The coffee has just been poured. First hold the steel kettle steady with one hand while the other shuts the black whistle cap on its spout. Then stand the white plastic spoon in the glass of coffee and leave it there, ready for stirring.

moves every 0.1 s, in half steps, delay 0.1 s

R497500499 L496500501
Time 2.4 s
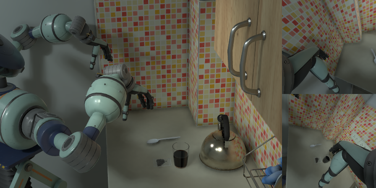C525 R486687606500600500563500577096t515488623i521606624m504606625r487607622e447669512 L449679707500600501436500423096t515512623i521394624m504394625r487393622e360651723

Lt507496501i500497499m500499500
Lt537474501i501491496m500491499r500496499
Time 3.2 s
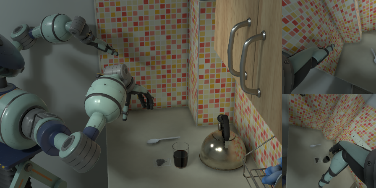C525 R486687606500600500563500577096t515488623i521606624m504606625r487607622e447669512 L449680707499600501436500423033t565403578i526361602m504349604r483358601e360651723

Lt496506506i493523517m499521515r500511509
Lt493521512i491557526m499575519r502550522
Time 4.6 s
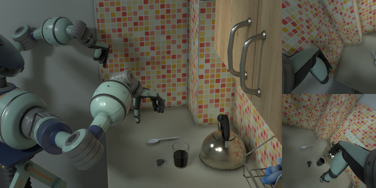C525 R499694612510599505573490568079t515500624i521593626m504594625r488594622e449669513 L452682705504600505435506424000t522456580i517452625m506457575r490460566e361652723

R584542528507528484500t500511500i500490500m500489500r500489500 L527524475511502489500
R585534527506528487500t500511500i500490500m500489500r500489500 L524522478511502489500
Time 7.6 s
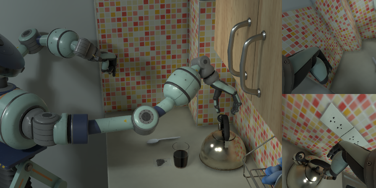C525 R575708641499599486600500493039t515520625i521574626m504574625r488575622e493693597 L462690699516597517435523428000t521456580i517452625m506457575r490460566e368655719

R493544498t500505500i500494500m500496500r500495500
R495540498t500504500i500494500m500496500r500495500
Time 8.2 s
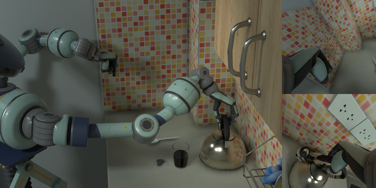C525 R575718642499599485600500493022t515528625i521563626m504567625r488566622e493700595 L462690699516597517435523428000t521456580i517452625m506457575r490460566e368655719

R495498498t500505500i500494500m500496500r500495500
Rt500505500i500494500m500495500r500495500
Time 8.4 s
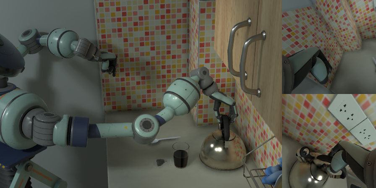C525 R575718642499599486600500492014t515532625i521558626m504563625r488562622e493701595 L462690699516597517435523428000t521456580i517452625m506457575r490460566e368655719

Rt500505500i500493500m500495501r500495500
Rt500505500i500498499m500495500r500494500
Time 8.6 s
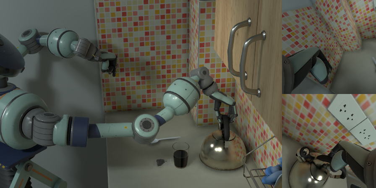C525 R575718642499599486600500492008t515535625i521556626m504560625r488559622e493700595 L462690699516597517435523428000t521456580i517452625m506457575r490460566e368655719

Rt500505500m500495500r500494500
Rt500500499m500494500r500495500
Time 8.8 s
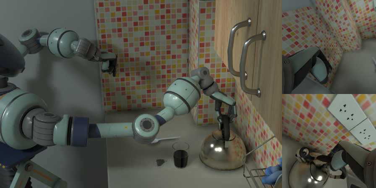C525 R575718642499599486600500492005t515537625i521555626m504557626r488555622e493700595 L462691699516597517435523428000t521456580i517452625m506457575r490460566e368655719

Rt500500499m500495500
Rt500507498i500496499m500499499r500497500
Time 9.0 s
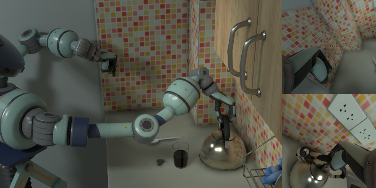C525 R574718642499599486600500492003t515537625i521556626m504553626r488552622e493701595 L462690699516597517435523428000t521456580i517452625m506457575r490460566e368655719

Rt501516495i499492497m500499498
Rt502523491i499488495m500497497
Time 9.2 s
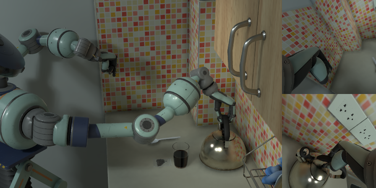C525 R575719642499599486600500492000t515539624i521554625m504552625r488550622e493701595 L462691699516597517435523428000t521456580i517452625m506457575r490460566e368655719

Rt503524491i499487495m500496498
Rt503521492i499487495r501496498
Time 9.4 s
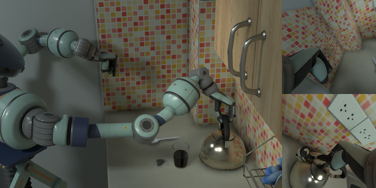C525 R574719642499599485600500493000t515542623i521553625m504551623r487550622e493701595 L462690699516597517435523428000t521456580i517452625m506457575r490460566e368655719

hold
R497494497i499486494
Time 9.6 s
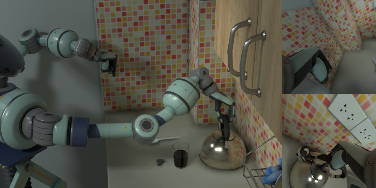C525 R574719642499599486600500493000t515542623i521554625m504550623r488550622e493701595 L462690699516597517435523428000t521456580i517452625m506457575r490460566e368655719

R497480497
R493466498
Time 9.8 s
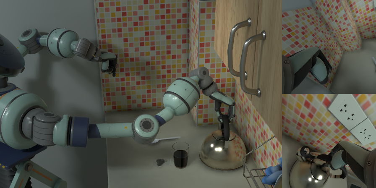C525 R574719642499599485600500493000t515542623i521554625m504550623r488549622e493701595 L462691699516597517435523428000t521456580i517452625m506457575r490460566e368655719

R487456505502496499500
R476454511502490499500 L492496497
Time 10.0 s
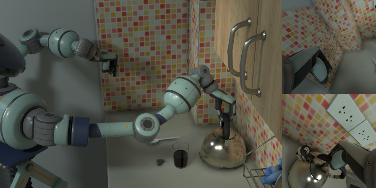C525 R575716642498599485600501493000t516543623i521554625m504550623r488550622e493700595 L463691699515597517435523428000t521456580i517452625m506457575r490460566e368655719

R466456522502482499500
R458470531500474500500t501519492i499485494r500495498
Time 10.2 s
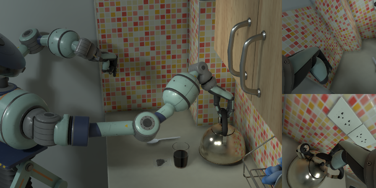C525 R572712644499599486600500498000t516543623i521555625m504549623r488550622e493698596 L462691699516597517435523428000t521456580i517452625m506457575r490460566e368655719

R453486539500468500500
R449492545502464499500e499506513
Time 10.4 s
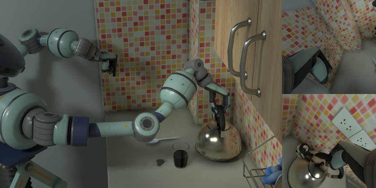C525 R568711648501599485600500508000t516543623i520555625m504549623r487550622e493699595 L462690699516597517435523428000t521456580i517452625m506457575r490460566e368655719

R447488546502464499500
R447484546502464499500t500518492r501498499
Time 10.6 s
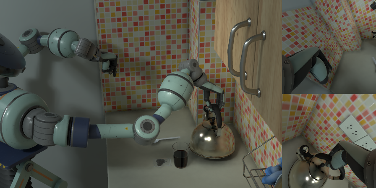C525 R564711653503599485598500522000t516543623i520555625m504549623r487549622e493701594 L463691699516597517435523428000t521456580i517452625m506457575r490460566e368655719

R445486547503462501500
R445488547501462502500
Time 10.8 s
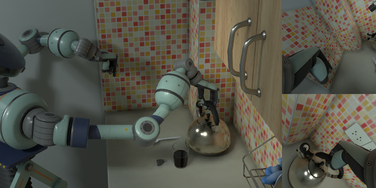C525 R558711659505599486594500535000t516543623i520555625m504549623r487550622e493702593 L462691699516597517435523428000t521456580i517452625m506457575r490460566e368655719

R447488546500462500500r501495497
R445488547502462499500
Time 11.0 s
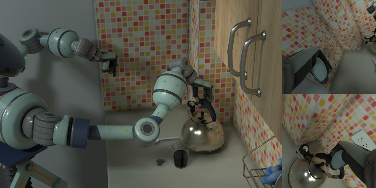C525 R553711664507599487588500548000t516543623i520555625m504549623r487550622e493703593 L462691699516597517435523428000t521456580i517452625m506457575r490460566e368655719

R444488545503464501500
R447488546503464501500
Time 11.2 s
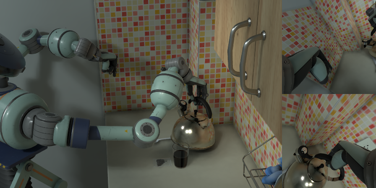C525 R549711668508599488582500557000t516544623i520555625m504549623r487550622e492705594 L462691699516597517435523428000t521456580i517452625m506457575r490460566e368655719

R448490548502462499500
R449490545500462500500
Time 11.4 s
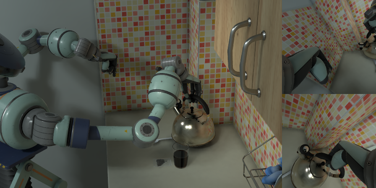C525 R543710675510599490571500570000t516543623i520555625m504549623r488549621e492705596 L462691699516597517435523428000t521456580i517452625m506457575r490460566e368655719

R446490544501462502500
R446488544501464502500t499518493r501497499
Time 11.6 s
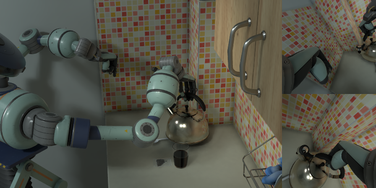C525 R538711680511599491560500580000t516543623i520555625m504549623r487550621e492706598 L463691699516597517435523428000t521456580i517452625m506457575r490460566e368655719

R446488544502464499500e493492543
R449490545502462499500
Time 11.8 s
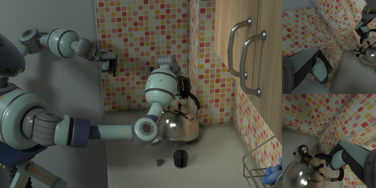C525 R532711685512599492549501587000t515543623i520555625m504549623r488550622e491707600 L462691699516597517435523428000t521456580i517452625m506457575r490460566e368655719

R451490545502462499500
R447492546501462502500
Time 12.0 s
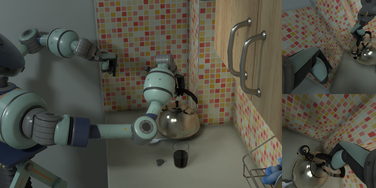C525 R528711690514599495536500593000t515542624i520555625m504549623r488550621e491706602 L462691699516597517435523428000t521456580i517452625m506457575r490460566e368655719

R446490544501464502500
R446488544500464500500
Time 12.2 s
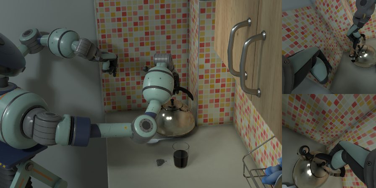C525 R524711694514599496526500597000t515542624i520555625m504549623r488550622e490707606 L463691699516597517435523428000t521456580i517452625m506457575r490460566e369655719

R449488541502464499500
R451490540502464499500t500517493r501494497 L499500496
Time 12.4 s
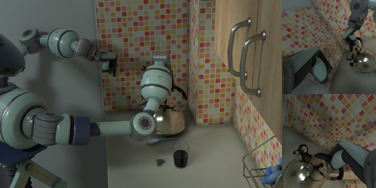C525 R517711701514599498509501600000t515543623i520555625m504549623r488551622e489706610 L462691699516597517435523428000t521456580i517452625m506457575r490460566e369655719

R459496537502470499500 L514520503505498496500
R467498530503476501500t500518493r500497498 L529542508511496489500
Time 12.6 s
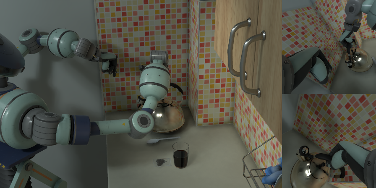C525 R513711705514599500496500600000t515543623i520555625m504549623r488549621e488706613 L463691699516597518435524428000t521456580i517452625m506457575r490460566e369655719

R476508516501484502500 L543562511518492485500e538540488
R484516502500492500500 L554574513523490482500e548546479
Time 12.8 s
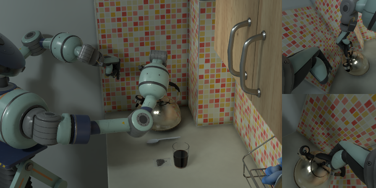C525 R510712709514599502488500599000t515542624i520555625m504549623r488550621e486706616 L467697701520595523438530428000t521456580i517452625m506457575r490460566e371657718

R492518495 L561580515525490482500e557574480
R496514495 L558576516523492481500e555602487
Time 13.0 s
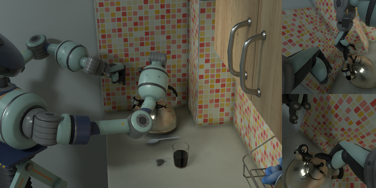C525 R509716709514599501485501599000t515543624i520555625m504549623r487551622e486708617 L474705703525591532443540429000t521456580i517452625m506457575r490460566e376661716

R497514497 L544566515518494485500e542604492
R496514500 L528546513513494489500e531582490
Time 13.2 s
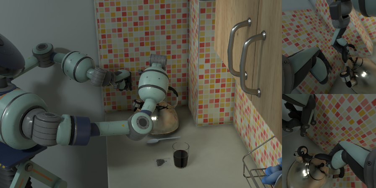C525 R509717709514599503486500599000t514542624i520554625m504549623r487552621e486709616 L481713705530587540448549431000t521456580i517452625m506457575r490460566e381670714

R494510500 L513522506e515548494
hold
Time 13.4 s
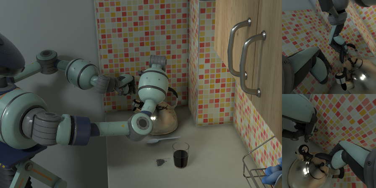C525 R509718709514599503486499599000t515542624i520554625m504549623r488550621e486710616 L483717707532584544451554432000t521456580i517452625m506457575r490460566e385678713

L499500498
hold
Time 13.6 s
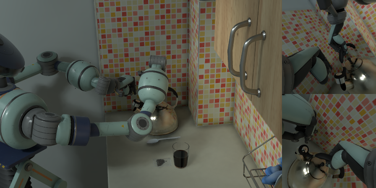C525 R509718709514599503486499599000t514543624i520554625m504549623r487550621e486710616 L484718707532584544451554432000t521456580i517452625m506457575r490460566e385680713

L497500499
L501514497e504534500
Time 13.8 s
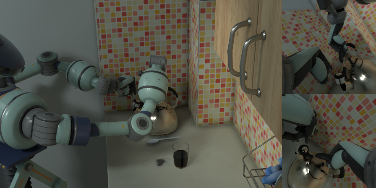C525 R509718709514599503486499599000t514542624i520554625m504549623r488550621e486710616 L484718707532584544451554432000t521456580i517452625m506457575r490460566e385680713

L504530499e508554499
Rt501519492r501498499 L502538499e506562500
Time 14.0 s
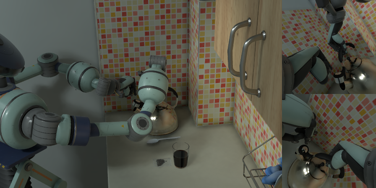C525 R509718709514599503486499599000t514542624i520554625m504549623r488550621e486710616 L484720707532584544451554432000t521456580i517452625m506457575r490460566e385682713

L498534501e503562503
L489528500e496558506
